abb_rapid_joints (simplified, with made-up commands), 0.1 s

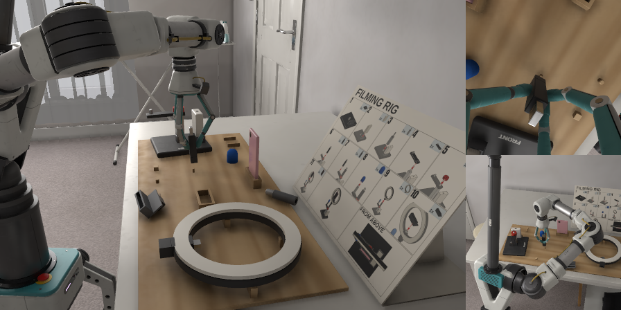R joints 130 29 -103 98 -72 85 54, 554 -19 88, 1 1 -100, -97 -23 -1, 8, tips 0 -22 197, 3 3 199, -3 3 199. Torso joints 141. Base. Camera 707 -1001 476, -3 92 -39, 100 4 0
MoveAbsJ [129.5,28.6,-103.3,98.4,-71.8,84.6,53.6], v10, fine, tool0;
g_MoveTo 7.6;
Set_thumb [0.0,-21.6,197.0];
Set_index [2.9,3.2,199.5];
Set_middle [-3.4,3.2,199.3];
Set_torso [141.4];
Set_base [0.0,0.0,0.0];

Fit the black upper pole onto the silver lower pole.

MoveAbsJ [133.3,23.6,-102.2,95.2,-67.1,86.8,69.3], v300, fine, tool0;
g_MoveTo 61.7;
Set_thumb [0.0,12.9,182.4];
Set_index [-43.7,-25.3,165.3];
Set_middle [42.2,-24.3,166.2];
Set_base [0.1,0.0,0.0];
